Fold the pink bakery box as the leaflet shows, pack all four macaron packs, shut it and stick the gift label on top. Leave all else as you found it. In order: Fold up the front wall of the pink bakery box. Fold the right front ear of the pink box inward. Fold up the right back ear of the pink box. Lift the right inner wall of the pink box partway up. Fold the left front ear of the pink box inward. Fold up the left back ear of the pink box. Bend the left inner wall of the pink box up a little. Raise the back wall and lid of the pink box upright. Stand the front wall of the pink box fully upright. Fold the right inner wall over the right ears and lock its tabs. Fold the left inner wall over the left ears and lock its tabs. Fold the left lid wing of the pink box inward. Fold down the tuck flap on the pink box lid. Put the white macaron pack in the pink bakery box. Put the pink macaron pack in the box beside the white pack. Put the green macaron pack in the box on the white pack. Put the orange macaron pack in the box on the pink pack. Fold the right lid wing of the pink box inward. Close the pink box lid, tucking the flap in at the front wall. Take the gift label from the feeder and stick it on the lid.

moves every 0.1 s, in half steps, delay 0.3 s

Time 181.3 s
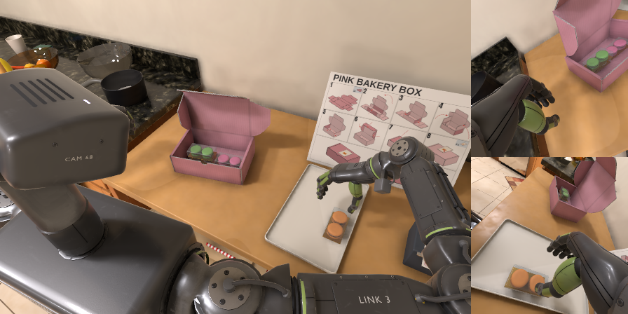C544 R556655359490599489420498560066t515506625i521587626m504587625r487588622l473589609e569609280 L399643427517598489446500416024t515473624i521434625m504434625r487433621l472431609e319607364

hold
hold
R498498498500498500500
R488514493
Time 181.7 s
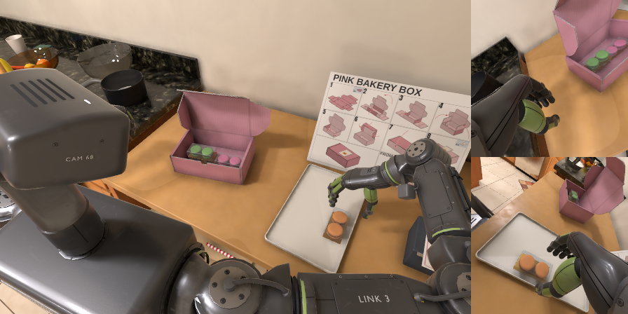C544 R562656356491599488415499553066t515506625i521587626m504587625r487588622l473589609e569609281 L399643427517598489446500416024t515473624i521434625m504434625r487433621l472431609e319607364

R471542484500498498500
R469562480
R481566487
R492550494
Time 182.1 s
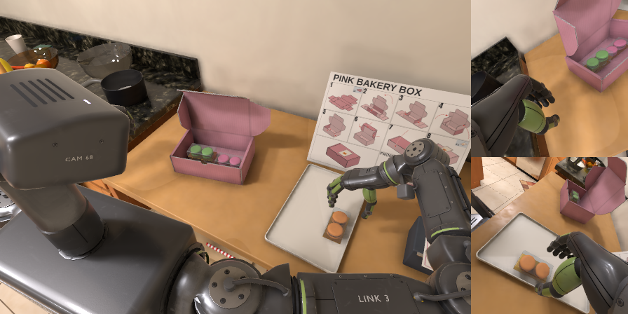C544 R561657356492599488414499552066t515506625i521587626m504587625r487588622l473589609e569610281 L399643427517598489446500416024t515473624i521434625m504434625r487433621l472431609e319607364

R498524498
hold
hold
Rt500505500i500496500m500495500r500495500l500497500
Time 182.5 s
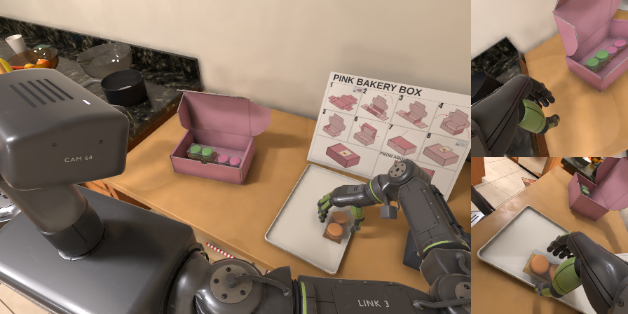C544 R556670353493599487414500551066t515506625i521587626m504587625r487588622l473589609e568613278 L399643427517598489446500416024t515473624i521434625m504434625r487433621l472431609e319607364

Rl500497500
Ri500496500m500495500l500498500
Rt500504500i500495500m500495500r500495500l499501499
Rt500504500i500495500m500495500r500495500l499503498
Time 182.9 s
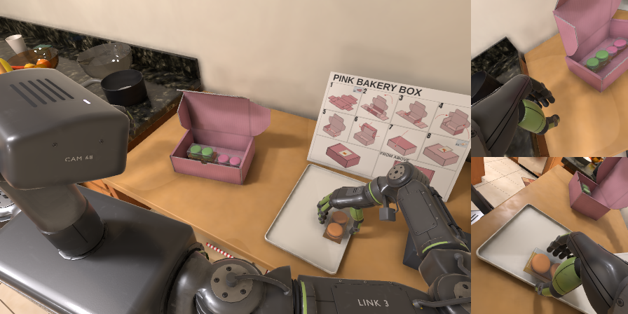C544 R556671353493599487414500551062t515508625i521585626m504585625r487585622l473586610e568613278 L399643427517598489446500416024t515473624i521434625m504434625r487433621l472431609e319607364

Rt500504500i500495500m500495500r500495500l499506498
Rt500504500i500495500m500495500r500495500l499508498
Rt500504500i500494500m500495500r500495500
Rt500499500i500494500m500499500r500494500
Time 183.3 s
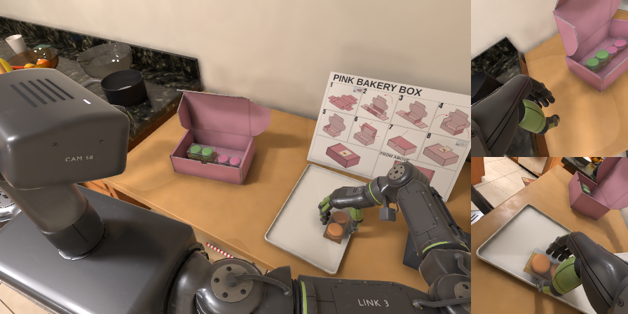C544 R556671353493599487414500551051t515513625i521579626m504579625r487579622l474582611e568613278 L399643427517598489446500416024t515473624i521434625m504434625r487433621l472431609e319607364

Rt500503500i500499500r500495500
Rt500509499i500498499m500499499r500499500
Rt500512498m500498499r500499499
Ri499497499
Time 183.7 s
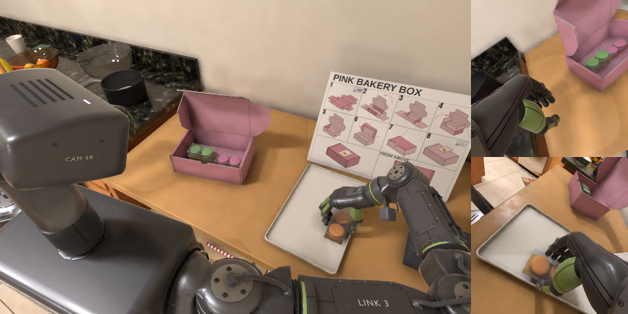C544 R556671353493599487414500551047t515513625i521574626m504575626r487574622l472590609e568613278 L399643427517598489446500416024t515473624i521434625m504434625r487433621l472431609e319607364

Rt500509499i499495500m500497500
Rr501499500
Rt499508499i500494499
Rt499509499
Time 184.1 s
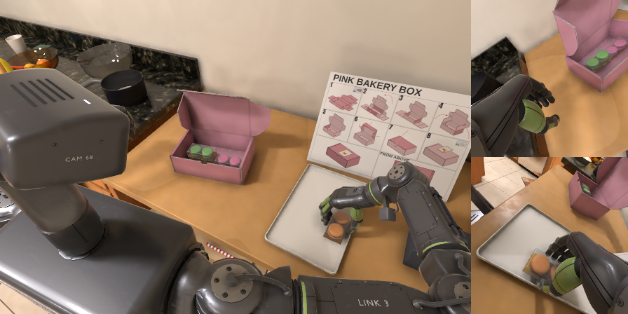C544 R557671353493599487414500551045t516516624i521576625m504576625r487574622l472590609e568613278 L399643427517598489446500416024t515473624i521434625m504434625r487433621l472431609e319607364

R492472504500502500500
R477428515500504500500e502478502
R458408530500512500500
R440418543500524500500
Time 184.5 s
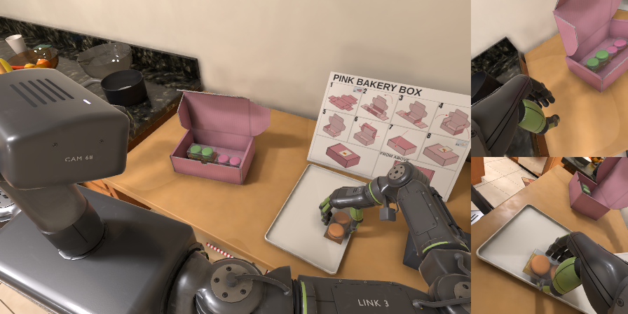C544 R556670353492599487414500552045t515515624i521575625m504575625r488575622l472590609e568613278 L399643427517598489446500416024t515473624i521434625m504434625r487433621l472431609e319607364

R423444554500536500500
R409466565500548500500
R400480573500554500500
R396484575500558500500e497484550
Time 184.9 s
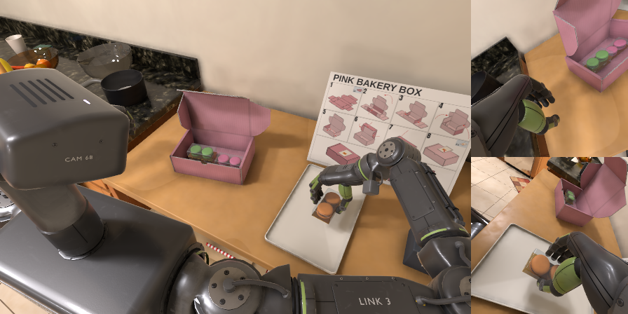C544 R546654361491599488422500562045t515515624i521575625m504575626r488575622l472590609e569609279 L399643427517598489446500416024t515473624i521434625m504434625r487433621l472431609e319607364

R396486575500558500500e495474564
R394484575502558500500
R394486573502558500500
R394486575502556500500
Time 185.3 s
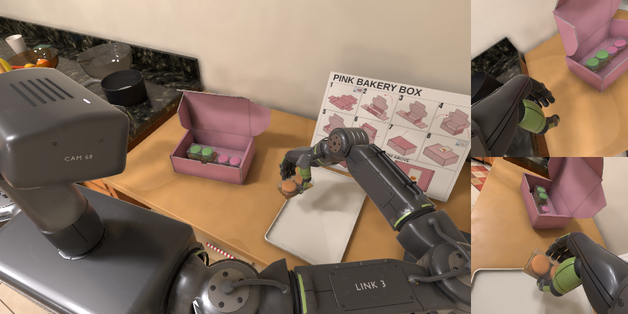C544 R522649379487599493457501590045t515515624i521575625m504575626r488575622l472590609e568605292 L399643427517598489446500416024t515473624i521434625m504434625r487433621l472431609e319607364

R394488575502554502500
R394490573502550502500
R392494571500546500500e415478630
R392498569500540500500e402478621
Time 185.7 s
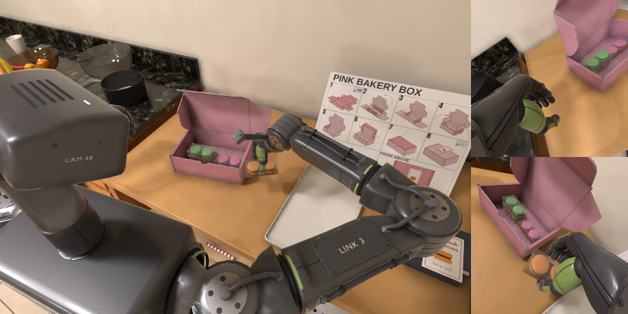C544 R500647396486599499496501600045t515515624i521575625m504575626r488575622l472590609e561600316 L399643427517598489446500416024t515473624i521434625m504434625r487433621l472431609e319607364

R416512568502532500500
R458536568502522500500
R499558560500512502500t500509499i500496500m501497499r499498499
R522574549500506502500
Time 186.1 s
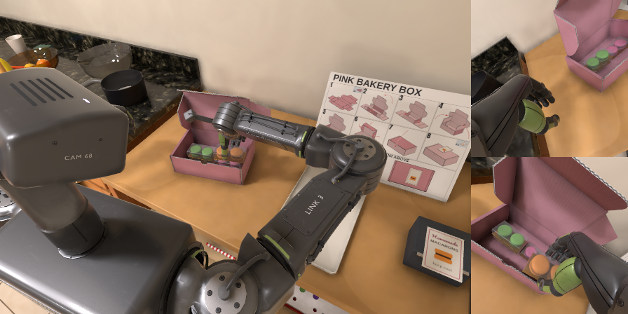C544 R480647410486599503522501597045t515515624i521575625m504575626r488575622l472590609e547596336 L399643427517598489446500416024t515473624i521434625m504434625r487433621l472431609e319607364

R525570529e492540510
R513550511e496524504
R506526500m500497499r500499500
hold
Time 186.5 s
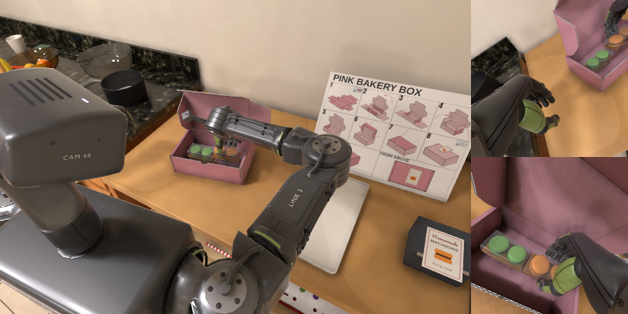C544 R479660422486599503531501595045t515515624i521575626m504575625r487575621l472590609e537603346 L399643427517598489446500416024t515473624i521434625m504434625r487433621l472431609e319607364

hold
hold
hold
Rt500505500i500498500m500499500r500499500
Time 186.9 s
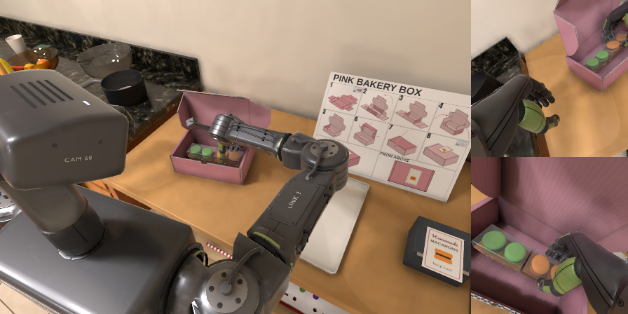C544 R480665423486599504531500595045t515515624i521575626m504575625r487575621l472590609e537606346 L399643427517598489446500416024t515473624i521434625m504434625r487433621l472431609e319607364

Rt499500500i500501500m500500501r500501500
Rt500498500i500502500m500502500r500502500l500502499
Rt500496500i500504500m500504500r500505500l500504498
Rt500491500i500510500m500511500r500511500l500508497
Rt500493500m500509500r500508500l500503499
Rt500497500r500507500
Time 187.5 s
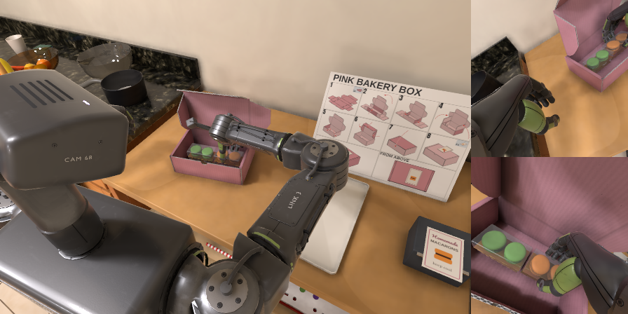C544 R480665423486599504531501595048t515513624i521577626m504576625r487576621l473590609e537607346 L399643427517598489446500416024t515473624i521434625m504434625r487433621l472431609e319607364

Rl500496501
R495474490l500496501
R487430477l500497501
R488412461502500504500t500503500m500499500r501498500l500497501 L514498493
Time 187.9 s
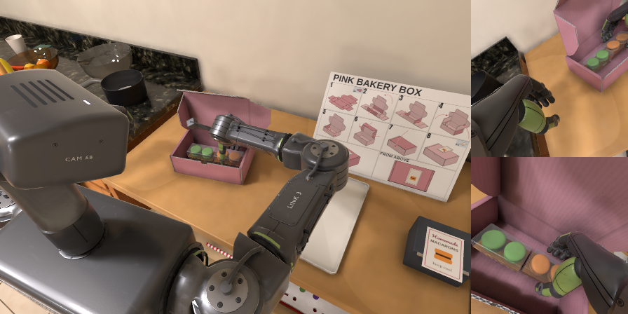C544 R480665423486599504531501595064t515507624i521586626m504586625r487585621l473594608e537607346 L399643427517598489446500416024t515473624i521434625m504434625r487433621l472431609e319607364

R501428446503498510500t500508500i500497500m500498500e536464468 L539500482502496502500
R539456450505496522500t500502500i500500499m500499500r500498500 L572504470502494502500
R592470467508494534500t500506500i500497500m500498500l500499500 L604508461502492504500
R629480481510494543500t500497500i500499500m500499500 L622510454502490504500
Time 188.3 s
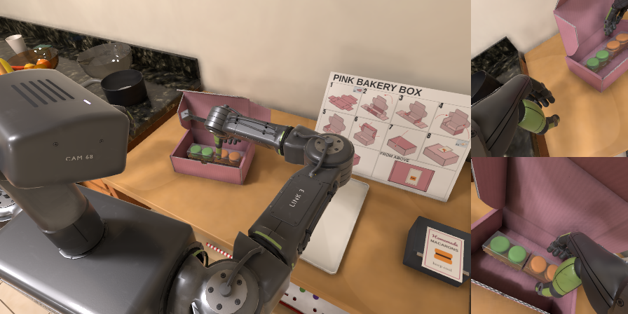C544 R478654419485599505531500595064t515508624i521586626m504586625r487587622l473589609e538601344 L400643427517598489446500416024t515473624i521434625m504434625r487433621l472431609e319607364

R641480485512494547500i500499500e583540374 L627510452504488504500
R635480487512494545500e560536389 L623510452504488502500e595484593
R627480492512494543500e536534414 L619510452502488502500e616482590
R610484512510494537500e516538455 L616510454502488504500e630488587
